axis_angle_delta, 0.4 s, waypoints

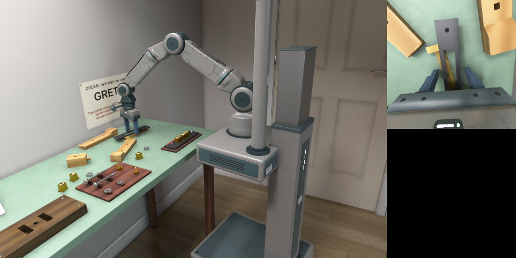R 627 177 28, 0 -1 -100, 100 -5 0, 62. Base. Camera -496 1050 545, 59 -73 -35, -79 -62 -4

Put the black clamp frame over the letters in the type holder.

position: 0.0 0.1 0.1; gripper: 2.2
base: 0.0 0.0 0.0
